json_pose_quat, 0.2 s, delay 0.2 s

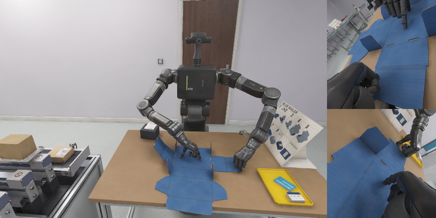R 463 -10 12, 15 1 -99, 2 100 1, 74, tips 15 -15 122, 16 105 124, 6 44 74, -10 40 66, -22 39 60. L 495 262 3, 6 -7 -100, -60 79 -9, 9, tips 16 -17 107, 20 -38 69, 6 -44 74, -10 -41 66, -21 -39 60. Base. Camera 1407 1 727, -91 -17 -37, -17 98 -3
{"right": {"position": [0.463, -0.010, 0.012], "rotation": [0.077, 0.010, 0.997, 0.006], "gripper": 0.074, "thumb": [0.015, -0.015, 0.122], "index": [0.016, 0.105, 0.124], "middle": [0.006, 0.044, 0.074], "ring": [-0.010, 0.040, 0.066], "little": [-0.022, 0.039, 0.060]}, "left": {"position": [0.495, 0.262, 0.003], "rotation": [0.015, -0.318, 0.947, -0.043], "gripper": 0.009, "thumb": [0.016, -0.017, 0.107], "index": [0.020, -0.038, 0.069], "middle": [0.006, -0.044, 0.074], "ring": [-0.010, -0.041, 0.066], "little": [-0.021, -0.039, 0.060]}, "base": [0.000, 0.000, 0.000]}

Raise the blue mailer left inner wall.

{"right": {"position": [0.461, -0.013, 0.000], "rotation": [0.072, 0.007, 0.997, -0.001], "gripper": 0.059, "thumb": [0.016, -0.003, 0.125], "index": [0.017, 0.092, 0.128], "little": [-0.021, 0.039, 0.059]}, "left": {"position": [0.493, 0.233, 0.034], "rotation": [0.014, -0.302, 0.952, -0.045], "gripper": 0.008, "index": [0.020, -0.037, 0.068], "middle": [0.006, -0.044, 0.073], "ring": [-0.010, -0.040, 0.065], "little": [-0.021, -0.039, 0.059]}}
